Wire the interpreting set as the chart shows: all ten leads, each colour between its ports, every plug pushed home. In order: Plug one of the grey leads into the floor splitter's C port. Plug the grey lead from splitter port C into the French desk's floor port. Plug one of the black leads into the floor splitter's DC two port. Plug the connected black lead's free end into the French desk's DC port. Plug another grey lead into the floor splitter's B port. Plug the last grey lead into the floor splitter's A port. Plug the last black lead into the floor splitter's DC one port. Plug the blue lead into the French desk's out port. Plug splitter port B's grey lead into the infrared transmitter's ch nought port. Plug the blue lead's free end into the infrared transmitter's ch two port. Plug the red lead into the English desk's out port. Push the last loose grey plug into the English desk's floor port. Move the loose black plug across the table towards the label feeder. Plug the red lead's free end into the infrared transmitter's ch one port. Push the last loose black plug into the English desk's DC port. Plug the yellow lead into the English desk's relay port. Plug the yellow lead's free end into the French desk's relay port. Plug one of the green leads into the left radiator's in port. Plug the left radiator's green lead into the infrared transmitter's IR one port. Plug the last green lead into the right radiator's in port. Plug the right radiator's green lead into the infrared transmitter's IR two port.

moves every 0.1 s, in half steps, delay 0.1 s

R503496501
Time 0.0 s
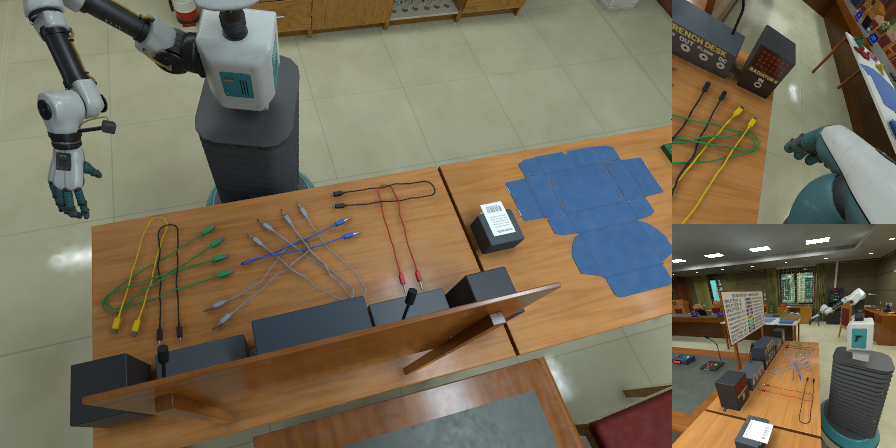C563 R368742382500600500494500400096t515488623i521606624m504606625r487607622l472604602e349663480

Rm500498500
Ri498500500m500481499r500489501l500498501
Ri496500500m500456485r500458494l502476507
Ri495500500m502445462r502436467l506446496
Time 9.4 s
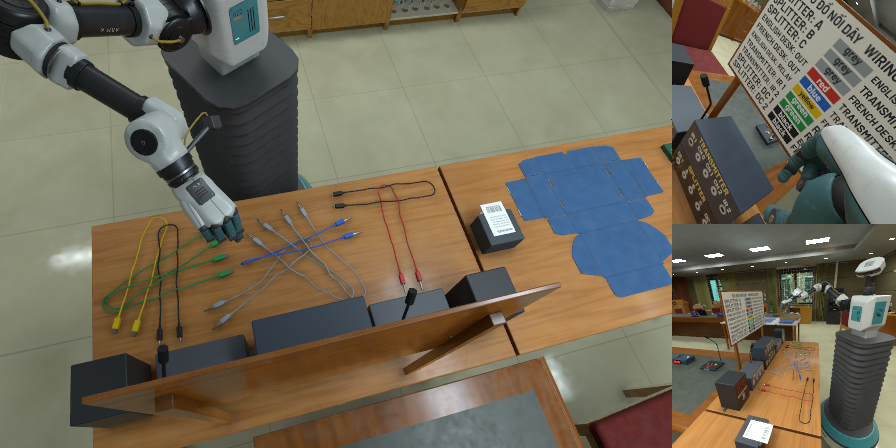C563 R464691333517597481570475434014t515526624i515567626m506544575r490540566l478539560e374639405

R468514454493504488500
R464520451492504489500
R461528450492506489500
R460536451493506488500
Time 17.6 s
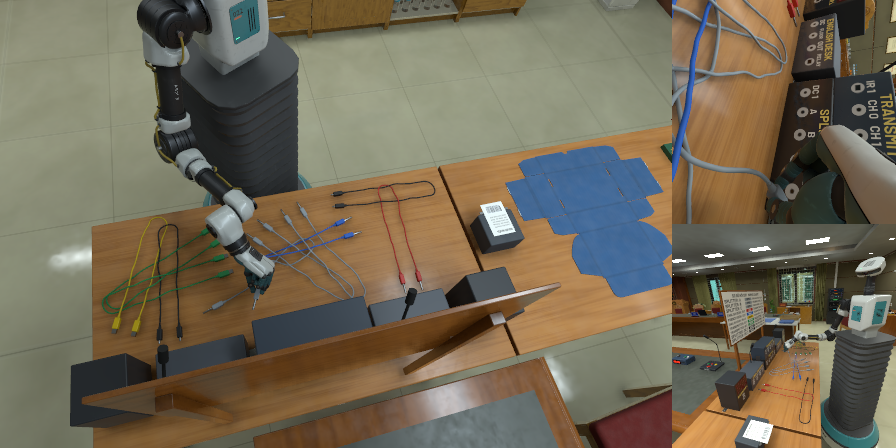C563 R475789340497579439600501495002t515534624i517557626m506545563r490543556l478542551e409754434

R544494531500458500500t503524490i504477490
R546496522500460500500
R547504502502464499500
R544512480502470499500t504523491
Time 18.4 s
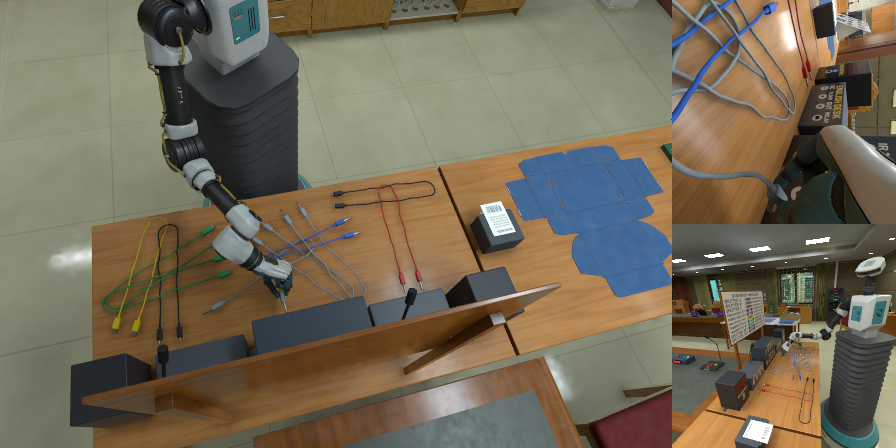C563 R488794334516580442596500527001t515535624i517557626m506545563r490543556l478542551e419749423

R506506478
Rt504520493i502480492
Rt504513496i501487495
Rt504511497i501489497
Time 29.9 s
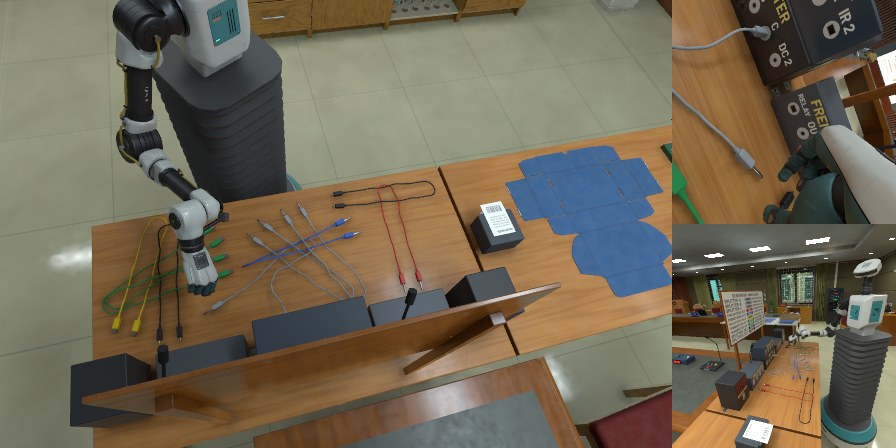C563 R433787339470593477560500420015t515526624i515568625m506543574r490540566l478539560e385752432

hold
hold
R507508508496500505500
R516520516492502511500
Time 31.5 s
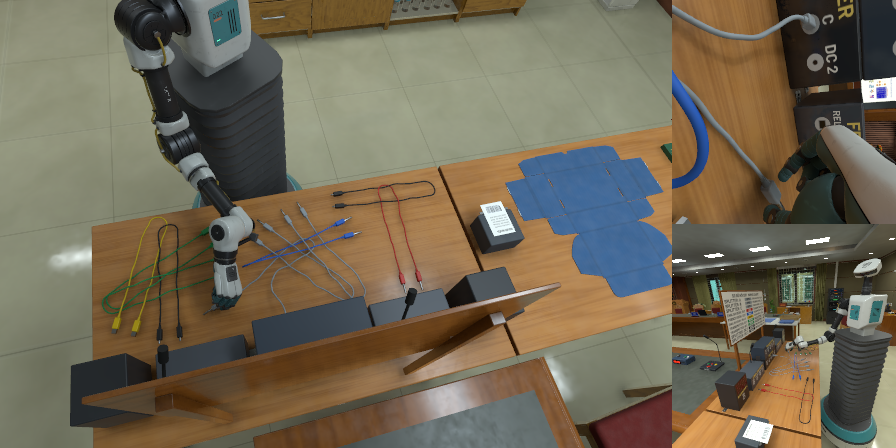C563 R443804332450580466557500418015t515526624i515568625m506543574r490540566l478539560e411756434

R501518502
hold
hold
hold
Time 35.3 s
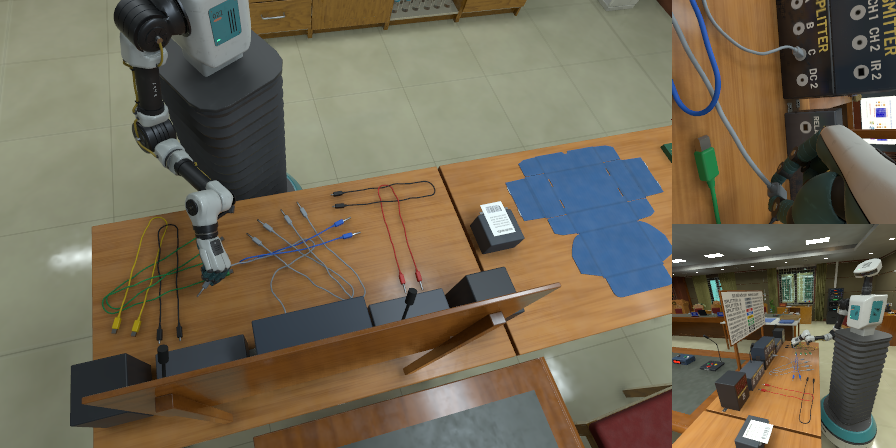C563 R435791344463580453579500438001t516536624i516559626m507545562r490543555l478542551e385756443

R478492480500454500500t503519493i504479492
R477494483500454500500t501522491i505477490m500500501
R476492481500456500500t500525489i505474488
R476492481500456500500t500528488i506471486
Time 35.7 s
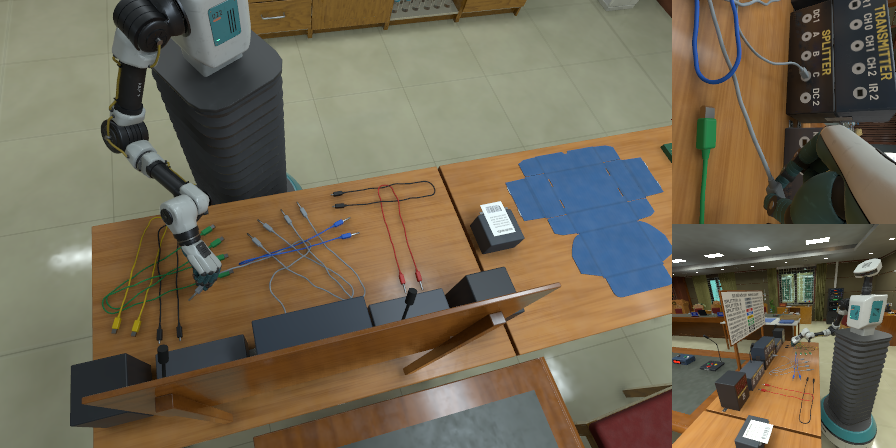C563 R432790340478580444593500464001t519536624i516558626m507545562r490543555l478542551e368747435

R477492478500456500500t501531485i507468483
R475494479500454500500t500530486
R477494478502456499500
R477496478502458499500
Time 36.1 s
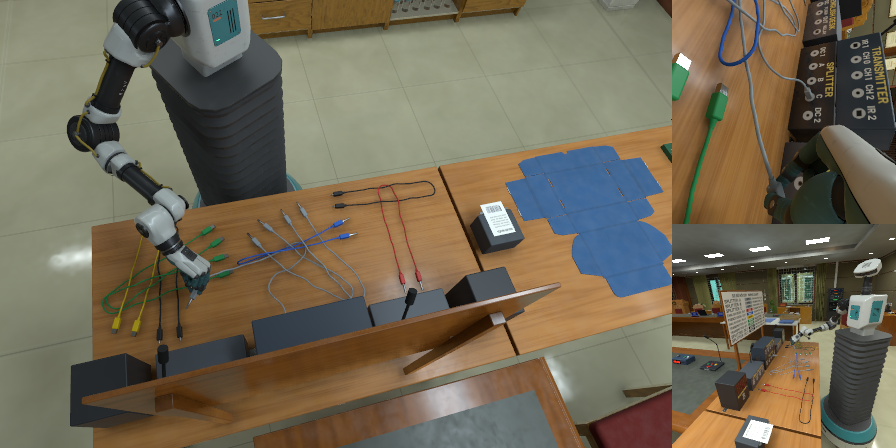C563 R427789336495580440600500492000t519536624i516558626m507545563r490543555l478542551e356734425

R482498471500460500500
R485506456500462500500
R495512441500468500500
R508518432502480499500t499530486
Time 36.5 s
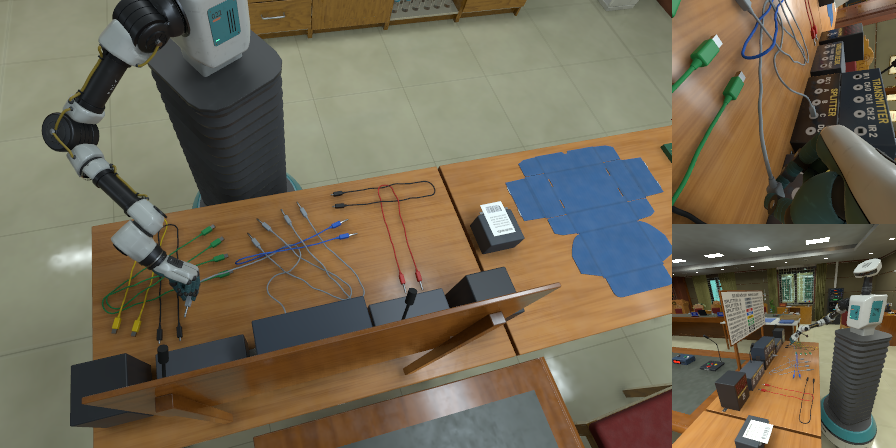C563 R424790327511580440598501520000t519536624i516558626m507545563r490543555l478542551e357727415

R517522436502490499500t498529487i506469484
R519520447
R514516463t499530486i507467483
R508506482
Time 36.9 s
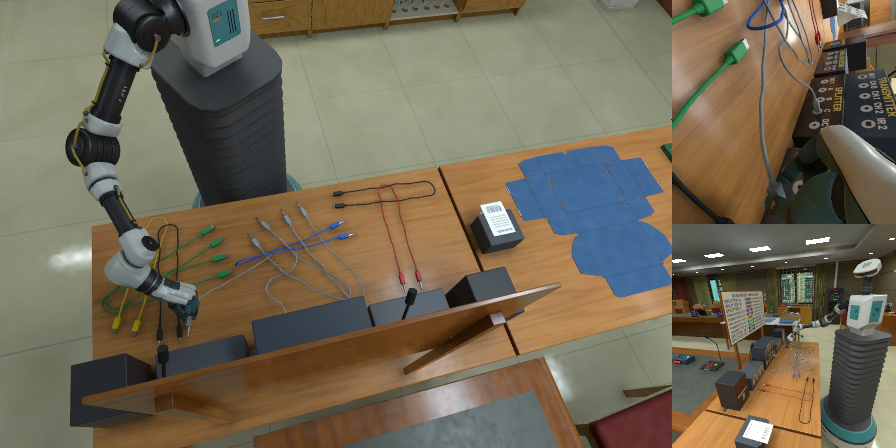C563 R427795316515580442597500524000t517536624i516558626m507545563r490543555l478542551e372733409

Rt499525490i505472487
Rt498517494i504480492m500501499
R499496503t497513495i503483493
hold
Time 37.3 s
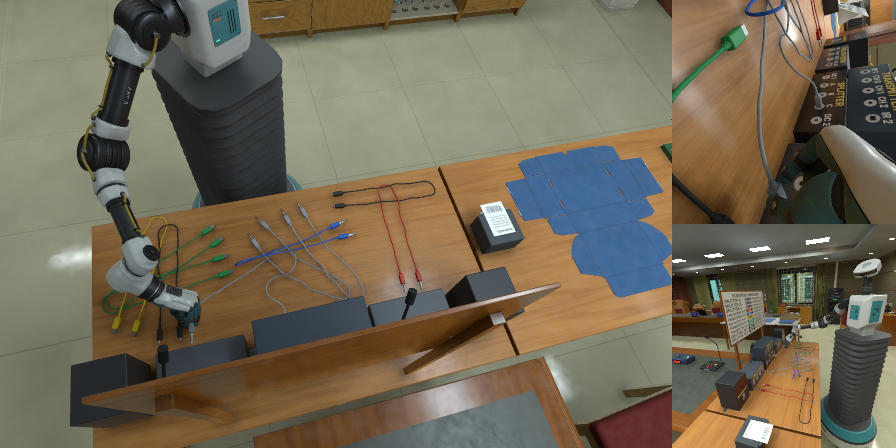C563 R427795315515580442597500524001t515536624i518558626m507545562r490543555l478542551e374733408

Rt501514495
hold
hold
hold
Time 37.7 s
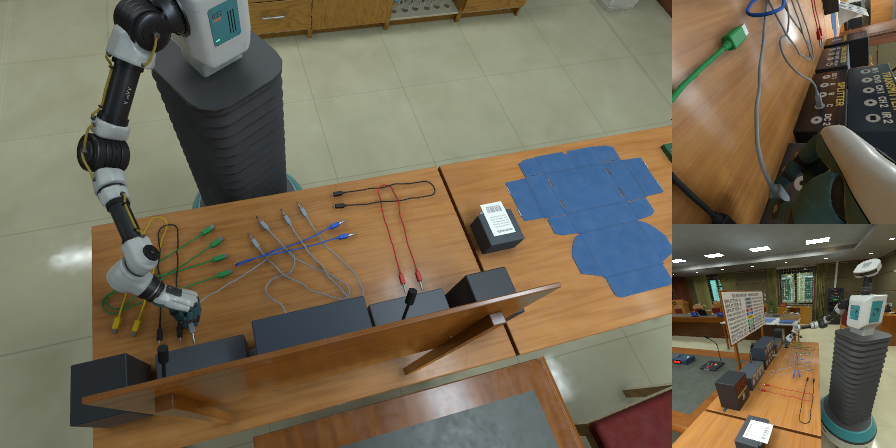C563 R427795315514580442597500524002t514535624i516558626m507546562r490543555l478542551e374733408

R504496495503504501500
R508496486503510501500
R510496481503510501500
R509496484503508501500
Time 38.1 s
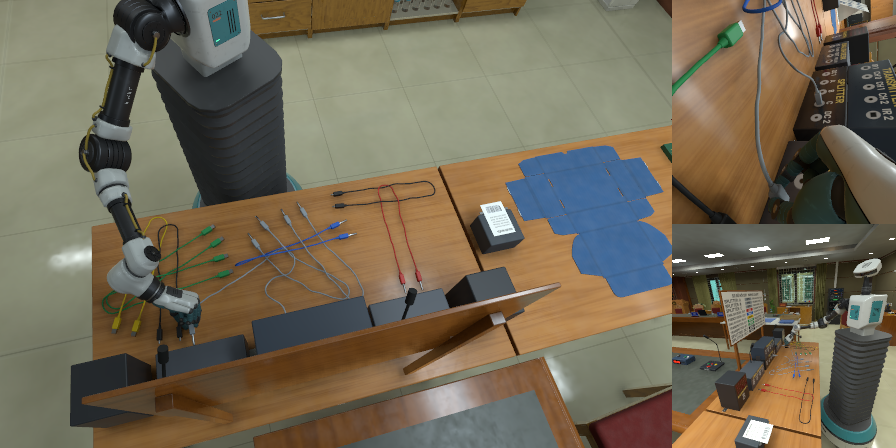C563 R428795313512581442598500519002t514535624i516558626m507546562r490543555l478542551e377734407

R504496486t503515495i503484494m500499501
R503496489
R502496495
hold
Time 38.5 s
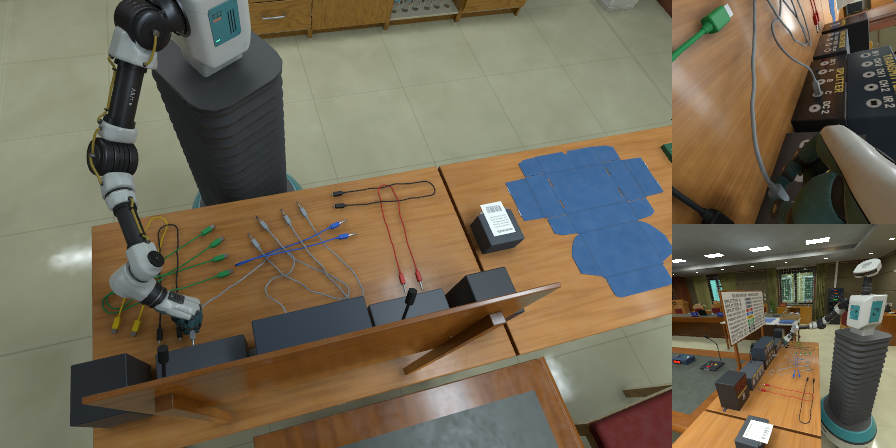C563 R429795310511582443598500518002t514535624i516558626m507545562r490543555l478542551e380734405

hold
R502496495t503517494i502483493
R502496487t503518494i502481493
R504494482i503481493
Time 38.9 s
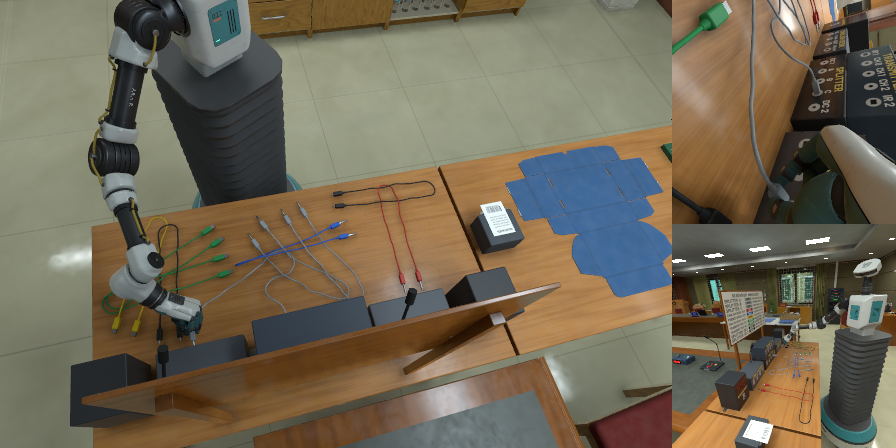C563 R429795309511581443598500518001t514535624i516558626m507545563r490543555l478542551e382733404

R501494481
R502492478t503522492i504477491
R501492477t504526490i505474488
R501494477t504528488i505469485
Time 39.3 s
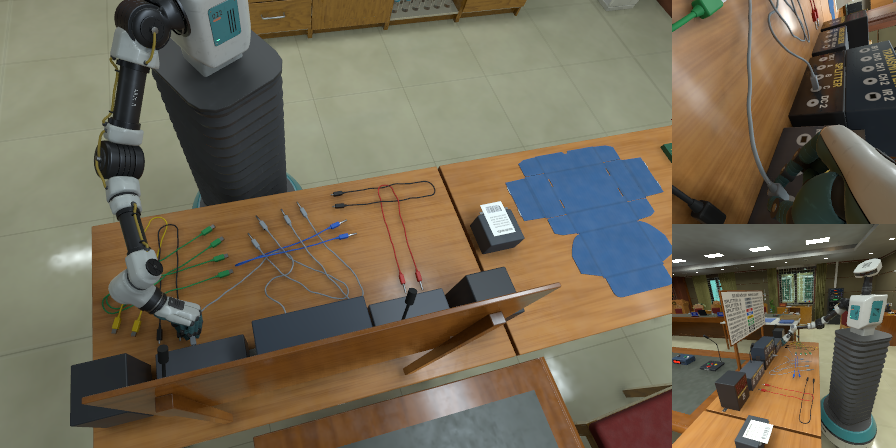C563 R429795306511582444598500518001t516536624i518559626m507545563r490543555l478542551e386732401

R503492473t504531485i505465481
R504492470t504534483i507463479
R503496473t504535481i508461477
hold
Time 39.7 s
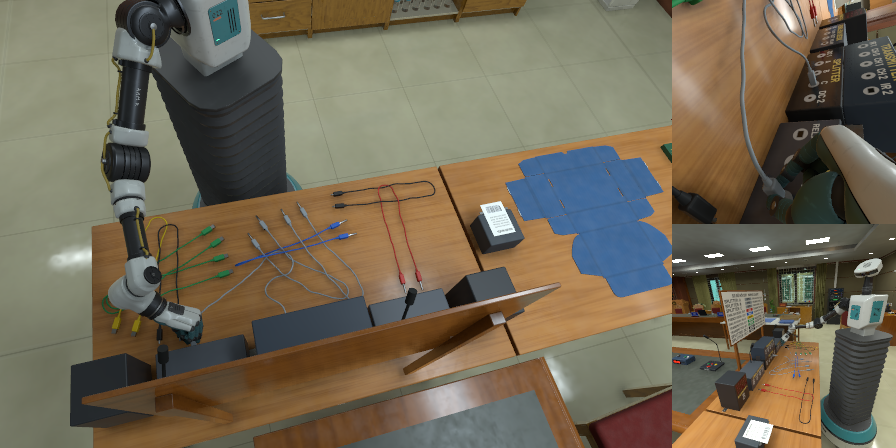C563 R430795303511582444598499518000t517537624i516559626m507545563r490543555l478542551e392729398

R500494487t503535481
hold
hold
hold
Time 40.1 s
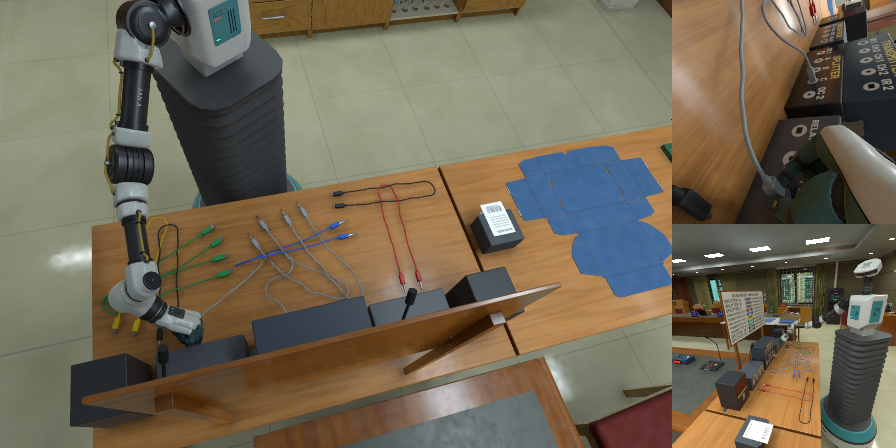C563 R431795302511582444598499519000t517537624i516559626m507545563r490543555l478542551e393728397

R500494491
R500494488
hold
hold
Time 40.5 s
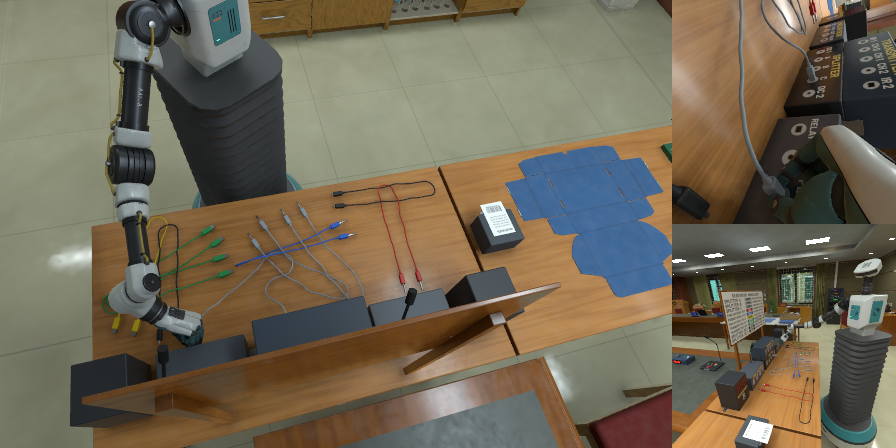C563 R431795301511582444598499519000t517537624i516559626m507545563r490543555l478542551e395727396

hold
R498496501
R500496509
R499498510
hold
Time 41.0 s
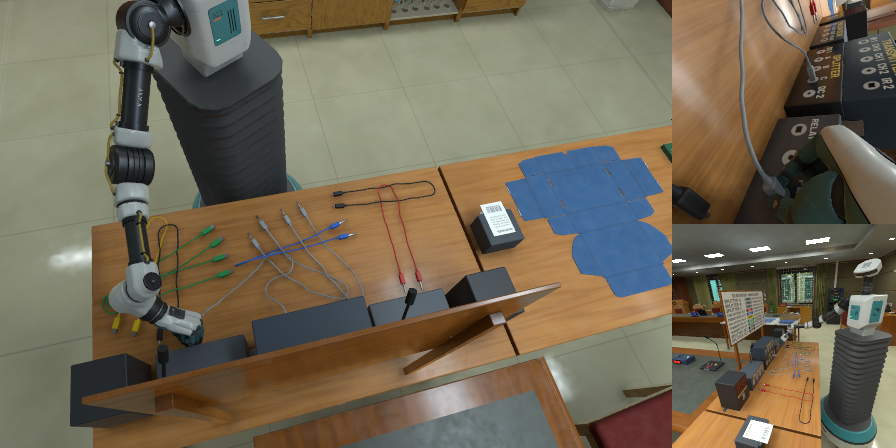C563 R431795301511582443598500518000t515537624i516559626m507545563r490543555l478542551e392729398

R499496507t503528487i507466483
R499496507498500501500i507467483
Rt504531485i508463480
Rt505535482i509461477
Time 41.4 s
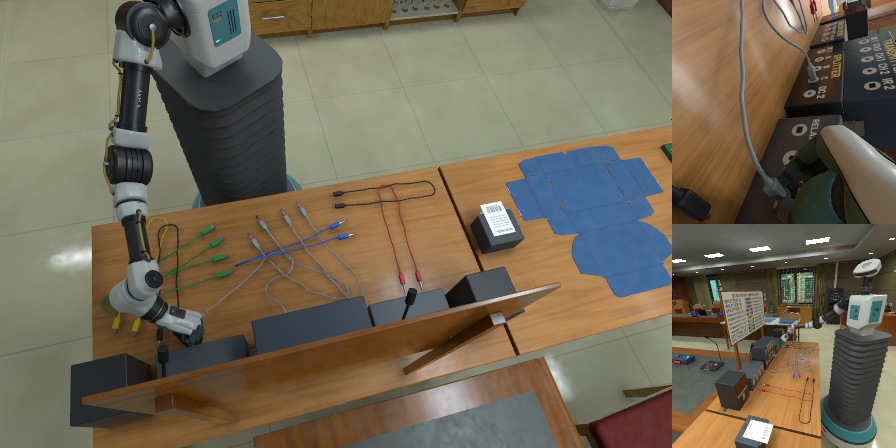C563 R431795302510581443598500518000t515537624i516559626m507545563r490543555l478542551e392730398

hold
Rt502519493i504478491
Rt500499500i500499500
Rt500498500i500502500
Rt500496500i499504500
Rt500491500i499509499m500500502r500499502l500499501
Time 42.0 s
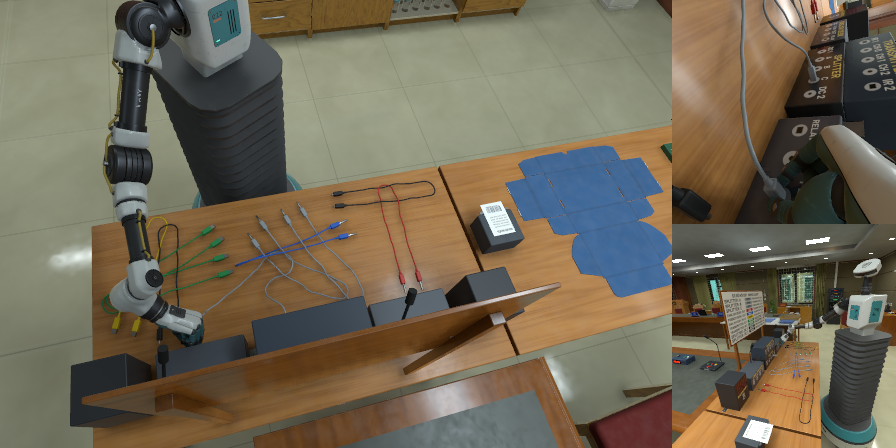C563 R431795302510581443598500518004t514534624i515562627m507545563r490543555l478542551e392730398

Rt501491500i500508498m500497504r500498506l501498505
Rt500494500i500505499m500500505r500499504l501499504
Ri500500499m500500504r500497504l501498504
R502494504i500498500m499500506r500499505l500499504
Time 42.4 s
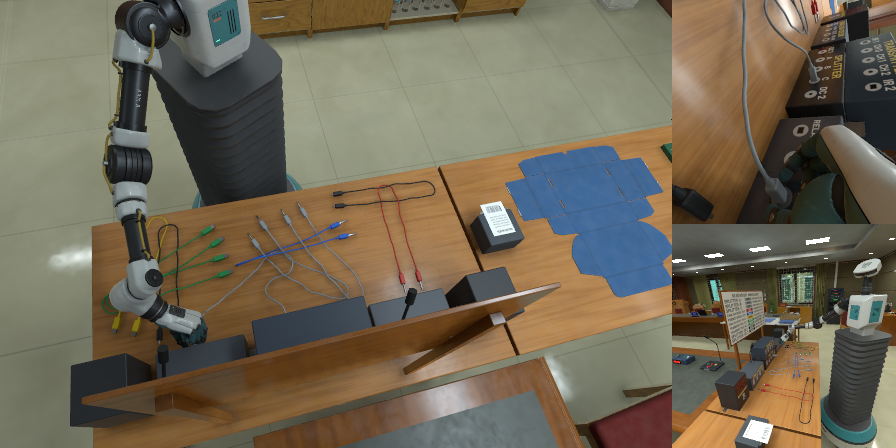C563 R431795302510581443598500518015t515526624i515569625m507544567r490541560l478540555e391730398

Rm499500506l500499504
hold
Rm500500502r500500502l501500502
Rm500500502
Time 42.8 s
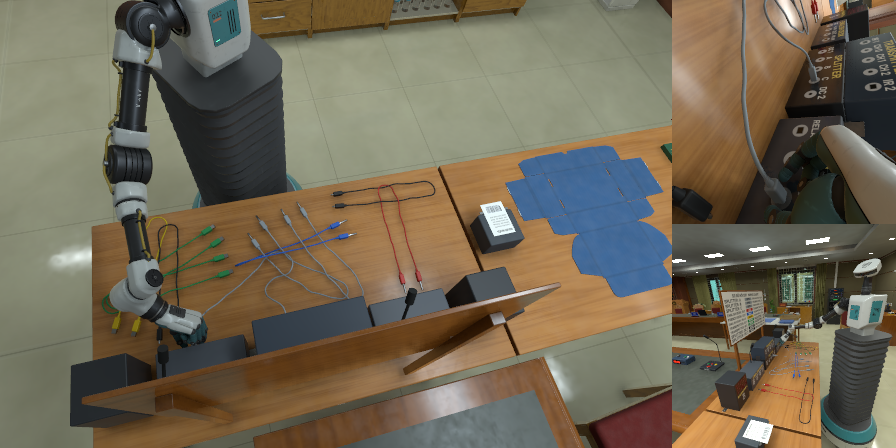C563 R431795302510581443598500518015t515526624i515568625m506543573r490540565l479539559e392730398

Rm500500501
hold
R500494504
hold
R498494505
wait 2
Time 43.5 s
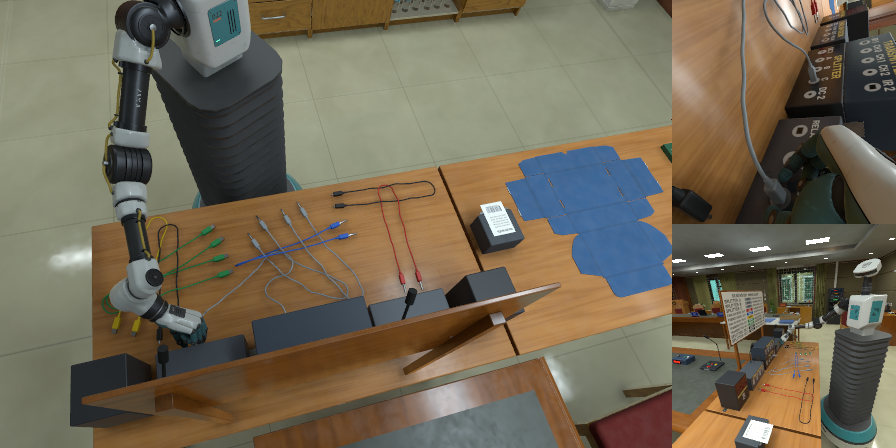C563 R431795302510581443598500518015t515526624i515568625m506543574r490540566l479539560e391730399

hold
R498476513
R493460524
R486446546
R483448564
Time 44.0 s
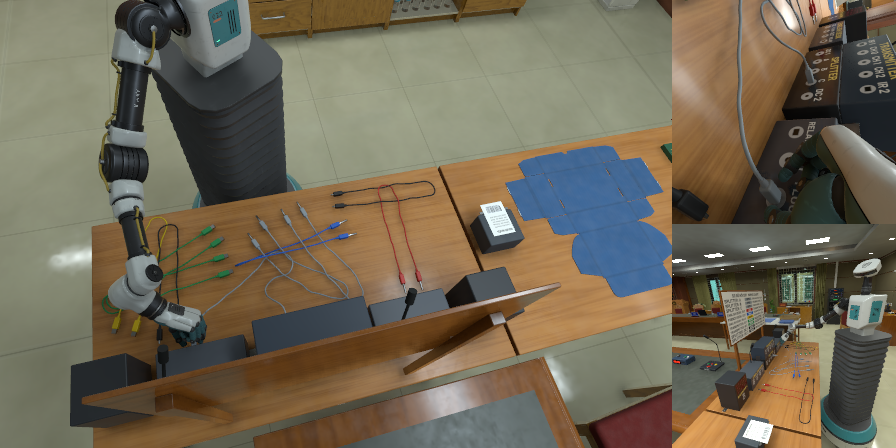C563 R430791304510581442598500518015t515526624i515568625m506543574r490540566l479539560e382731402

R478448580502504499500
R474450590503510496500
R476458581508518493500
R481472561511526492500
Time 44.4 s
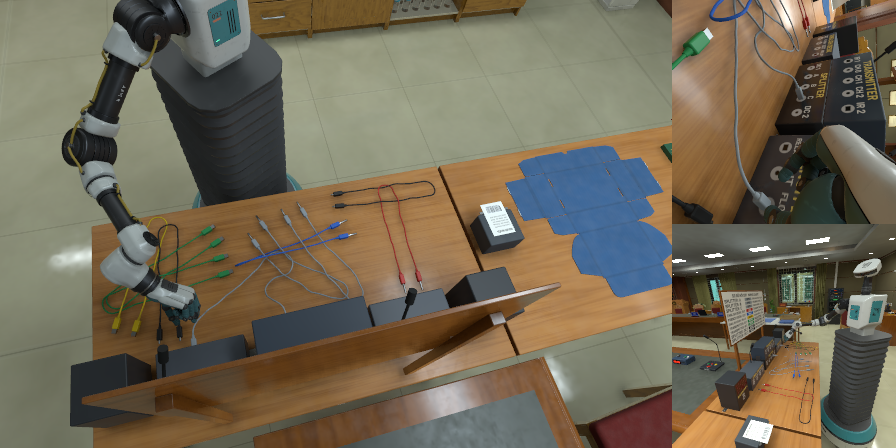C563 R424781321508582443599499512015t515526624i515568625m506543574r490540566l479539560e358723411

R485482531515534490500
R486490512517538489500
R487494500517540489500
R487496498517540489500
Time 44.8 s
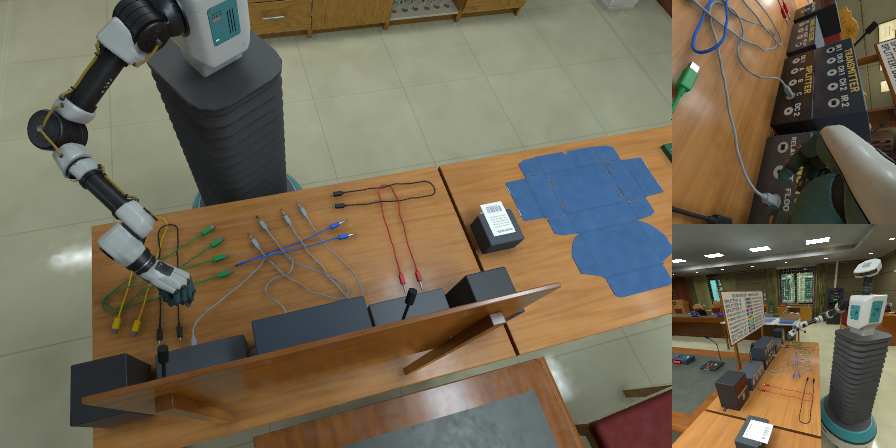C563 R421779325501587451599492488015t515526624i515568625m506543574r490540566l479539560e351718413

R487496498515540490500
R486496499515540490500
R486496499515540490500
R486496499515540490500
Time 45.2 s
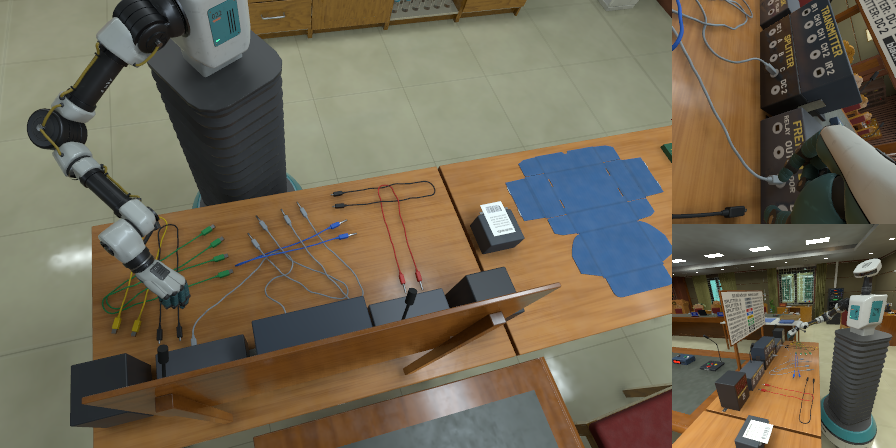C563 R418779325497591459593488465015t515526624i515568625m506543574r490540566l479539560e351719414

R486496496515540490500
R486496496515540490500
R485496497515540490500
R486496499515540490500
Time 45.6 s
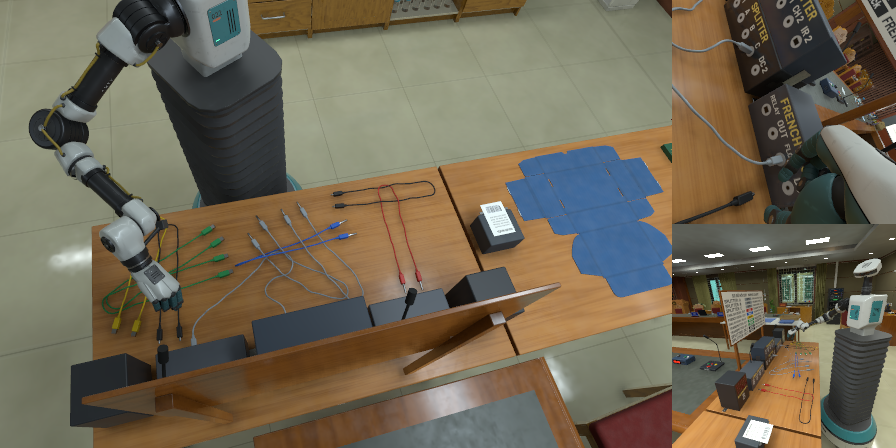C563 R415779324494596471578487439015t515526624i515568625m506543574r490540566l479539560e351721415

R486496499514540488500
R485496497513540486500
R483496498511540487500
R483496498509540488500
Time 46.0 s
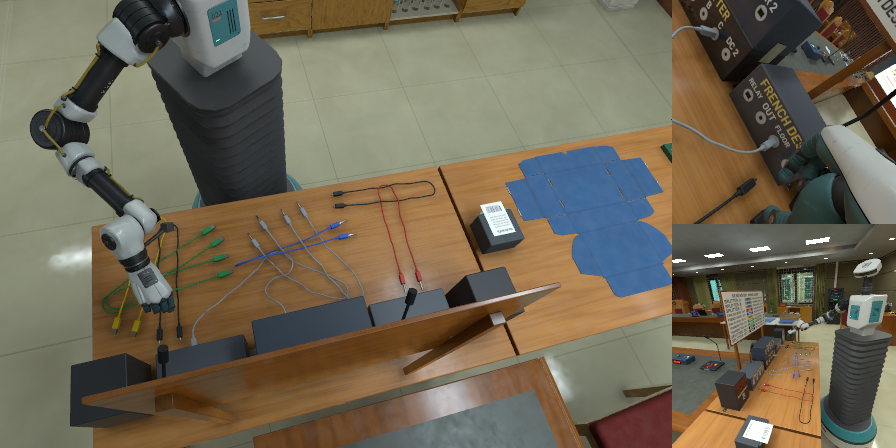C563 R412779324496598481558487420015t515526624i515568625m506543574r490540566l479539560e351721415

R483496498508540486500
R484496500508540486500
R483496498507540485500
R484496500506540485500
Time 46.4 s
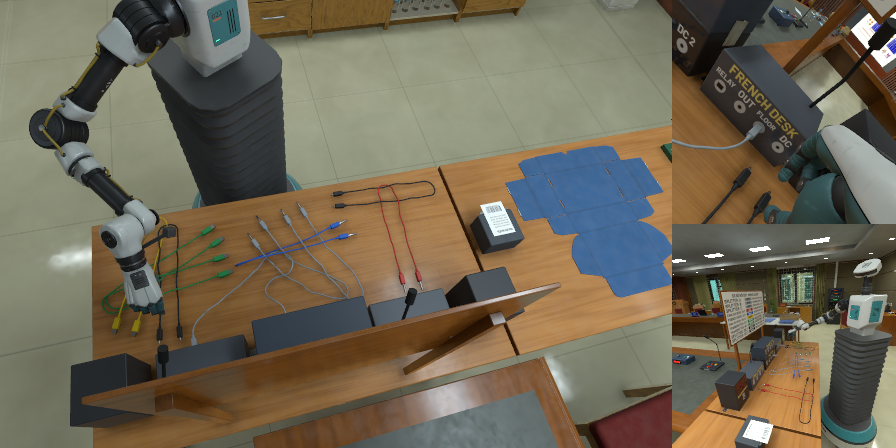C563 R409779323500599487537488408015t515526624i515568625m506543574r490540566l479539560e351721416

R483496498503540485500
R484496500503540485500
R484498500500540484500
R482498501500540484500
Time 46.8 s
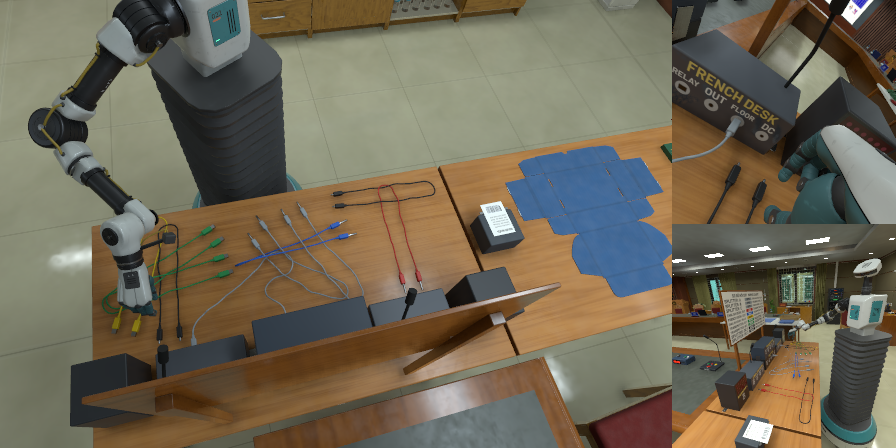C563 R406778323508599488510488401015t515526624i515568625m506543574r490540566l479539560e350721416

R482498501499540482500
R482496501498540483500
R483496502496540484500
R483498502496540484500
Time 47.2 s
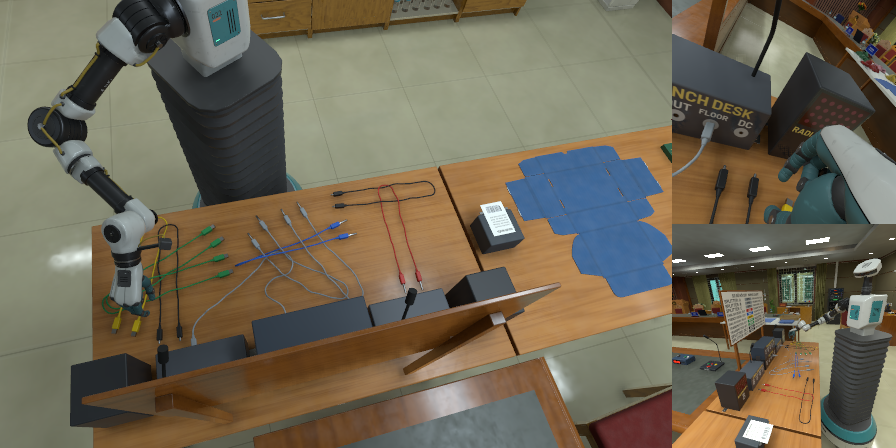C563 R402778323515598484483487402015t515526624i515568625m506543574r490540566l479539560e349721418

R483498502496540484500
R483498502493540483500
R485498501491540484500
R485498501491540484500
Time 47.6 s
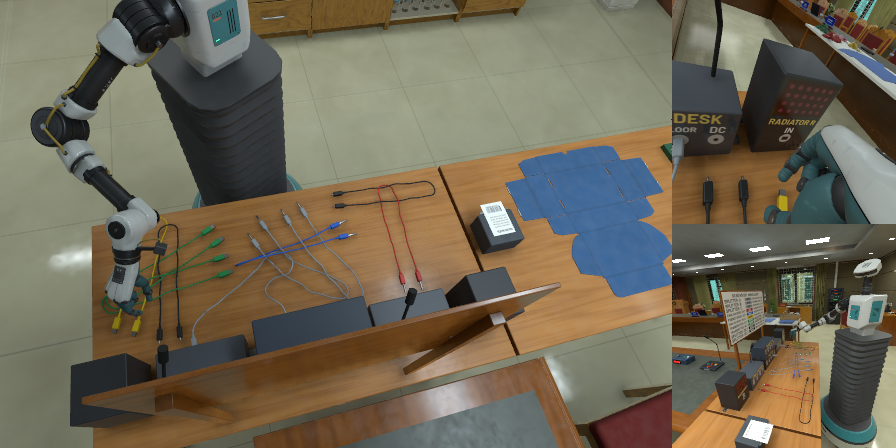C563 R399778322521595476457487411015t515526624i515568625m506543574r490540566l479539560e350724420

R485498501491540484500
R485498501490540485500
R486498503490540485500
R486498503490540485500
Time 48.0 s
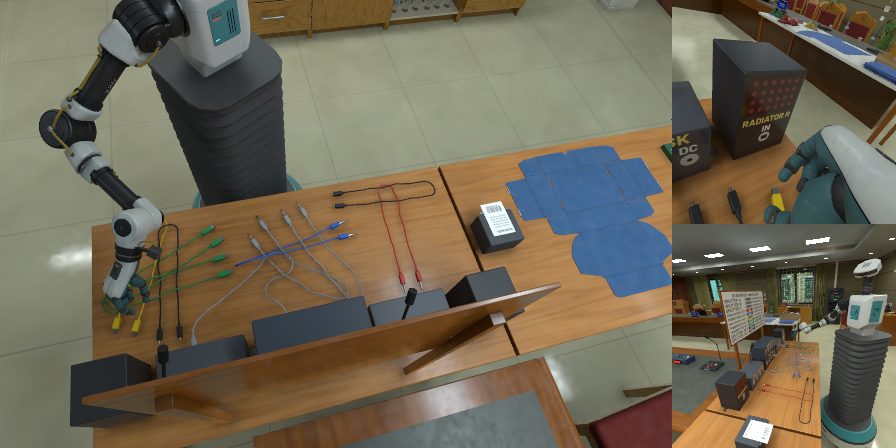C563 R396778322523590463431488428015t515526624i515568625m506543574r490540566l479539560e353729422

R486498503490540485500
R487500500490540485500
R487500500490540485500
R488498502490538485500
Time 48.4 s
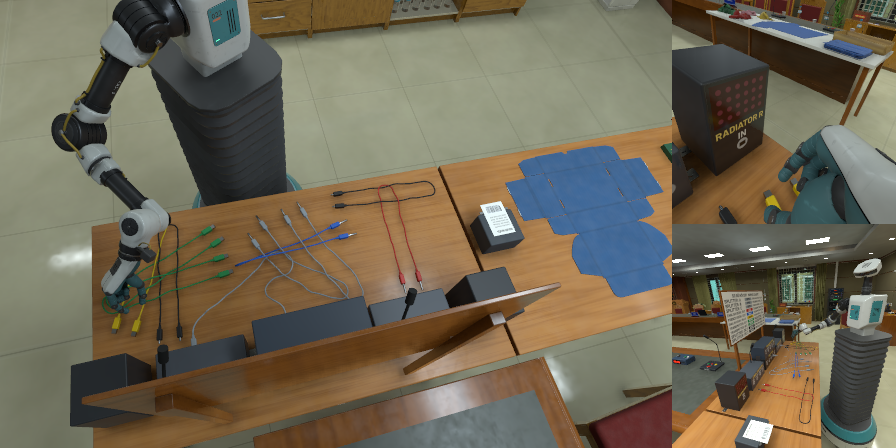C563 R393779322521586453416491446015t515526624i515568625m506543574r490540566l479539560e358734424

R488498502490538485500
R488498502491536487500
R489498501493530488500
R494498501495522491500
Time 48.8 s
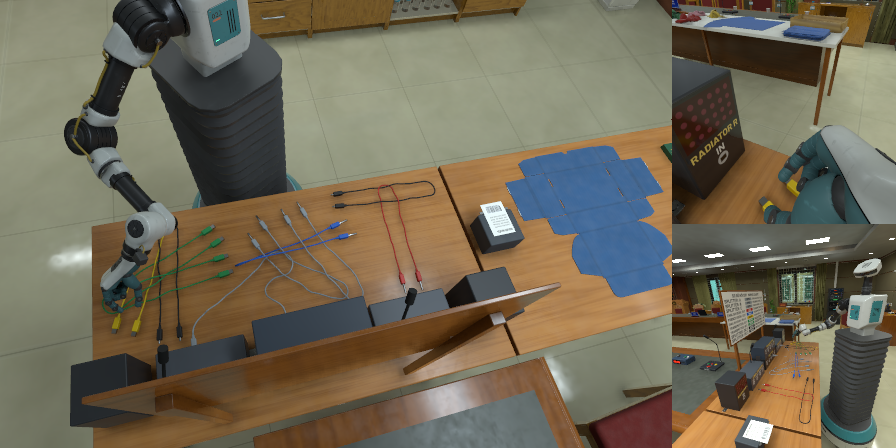C563 R390778322516581443405497469015t515526624i515568625m506543574r490540566l479539560e362738424

R496498502497514495500
hold
hold
hold
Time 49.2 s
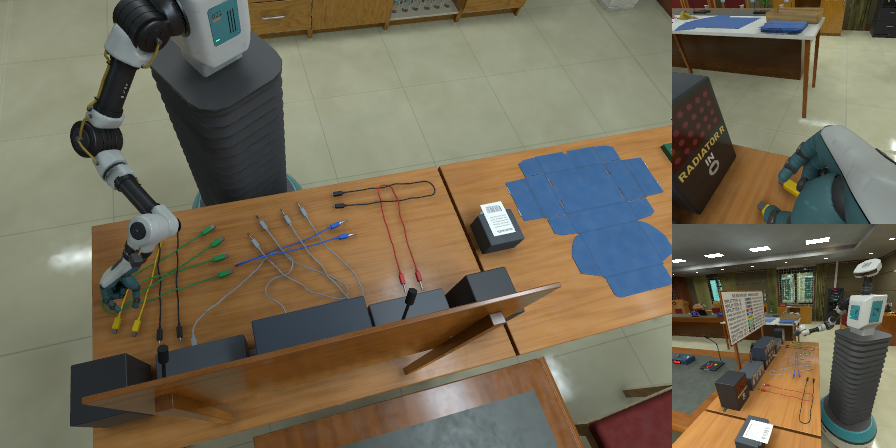C563 R389779322514579440403500477015t515526624i515568625m506543574r490540566l479539560e363739424

hold
hold
R504498498
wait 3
B500501500
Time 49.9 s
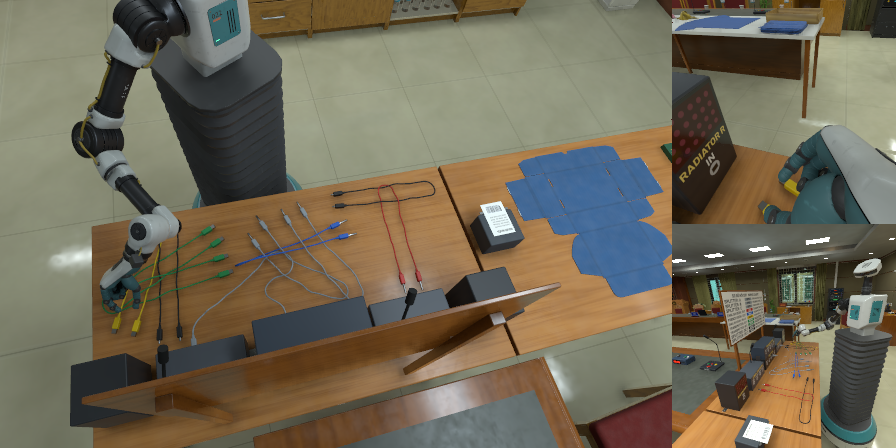C563 R389779321514579440403500477015t515526624i515568625m506543574r490540566l479539560e364739424

B505508500
B512522500
B520535501
B524543501
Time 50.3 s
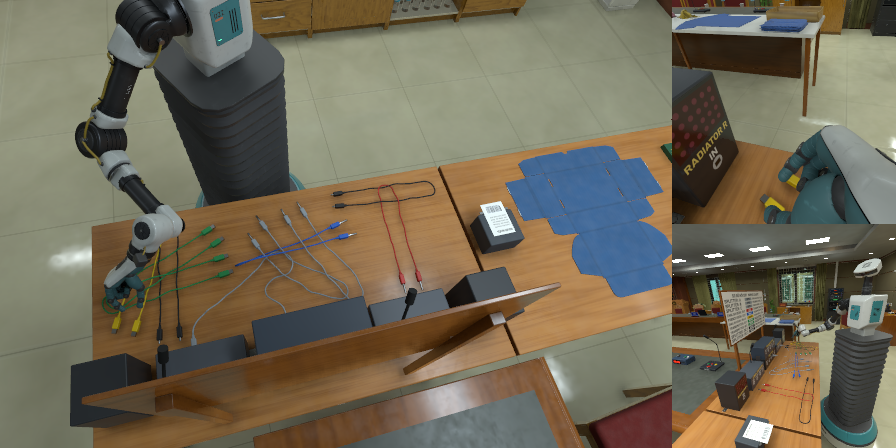C563 R399779324515579440403500476015t515526624i515568625m506543574r490540566l479539560e373739426

B525544501
B520536501
B512521501
hold
